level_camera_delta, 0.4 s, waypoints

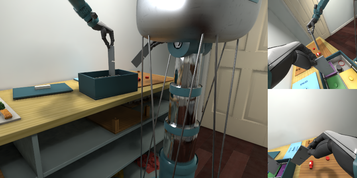R 112 27 1124, -77 57 -29, -36 0 93, 0, tips 15 41 124, 24 51 126, 6 53 125. L -133 26 973, 21 98 -3, -67 12 -73, 0, tips 15 -40 124, 24 -51 125, 6 -53 125. Base. Camera 1068, 1 27 96, 100 -2 0

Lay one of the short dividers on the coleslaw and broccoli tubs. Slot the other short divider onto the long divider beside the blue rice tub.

R500500500500500500501t510546468i490469480m499479487 L500507500500504501501t508455470i491529482m497523485 B500500500
